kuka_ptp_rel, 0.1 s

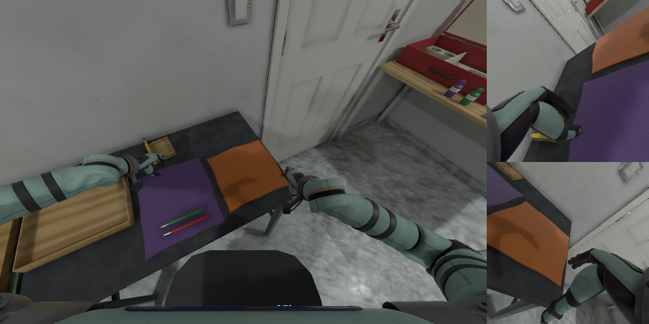R joints 21 45 -43 137 43 -104 89, 369 -146 868, 5 1 -100, 99 15 5, 81, tips 13 -10 103, 18 89 104, 3 90 105. L joints 27 77 -48 113 50 -35 49, 454 302 843, 10 -8 -99, -92 36 -12, 23, tips 13 -22 104, 17 -57 106, 3 -57 105. Torso joints 270. Base. Head 0 50. Camera 118 1 1386, 56 0 -83, 0 -100 0

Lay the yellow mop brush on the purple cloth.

L: PTP_REL {A1 6.90, A2 0.97, A3 -8.05, A4 -4.28, A5 12.94, A6 5.92, A7 -15.59}
L: GRIP(23.1)
